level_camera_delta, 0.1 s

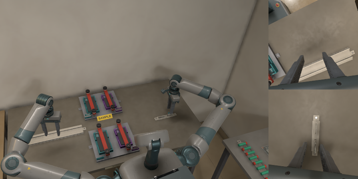R 320 1302 1314, -1 100 -1, -23 1 97, 41. L -424 1211 991, 0 100 0, -100 0 -6, 60. Base. Camera 1379, 3 65 76, 100 -5 0

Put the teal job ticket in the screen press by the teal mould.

R509515511501487500500 L500500500 B500500500
